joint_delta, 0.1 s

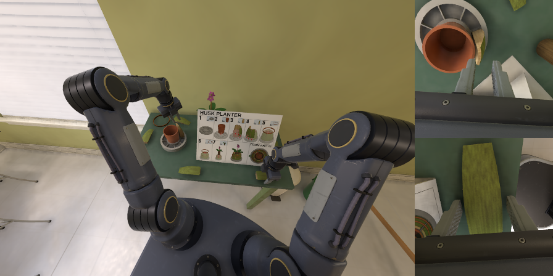R joints -20 47 -20 112 -12 25 87, 423 -161 19, 0 0 -100, -94 -33 0, 63. L joints 17 27 -6 86 -9 55 37, 503 389 177, 13 -10 -99, 81 -56 17, 23. Torso joints 530. Base. Camera 43 27 736, 57 21 -80, 35 -94 0

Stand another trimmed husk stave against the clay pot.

R499501500501500498501481
